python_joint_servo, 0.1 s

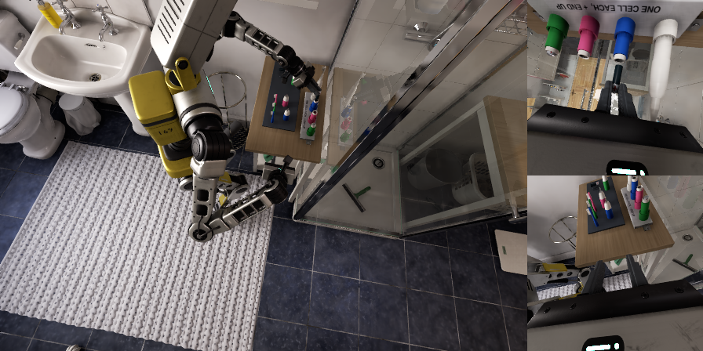R joints -31 31 38 139 -88 81 -47, 288 -247 136, 44 69 -58, 84 -54 0, 39. L joints 70 33 -80 93 -124 36 -159, 581 12 136, 57 -59 -58, 72 69 1, 12. Torso joints 380. Base. Camera 42 -573 973, 18 32 -93, 93 -37 5
right.servo_j([-0.545, 0.545, 0.672, 2.422, -1.541, 1.422, -0.824])
right.gripper.move(0.039)
left.servo_j([1.215, 0.579, -1.401, 1.619, -2.169, 0.631, -2.779])
left.gripper.move(0.012)
torso.move(0.380)
base.move(0.000, 0.000, 0.000)

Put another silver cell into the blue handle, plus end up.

left.servo_j([1.200, 0.576, -1.405, 1.610, -2.182, 0.616, -2.779])
left.gripper.move(0.000)
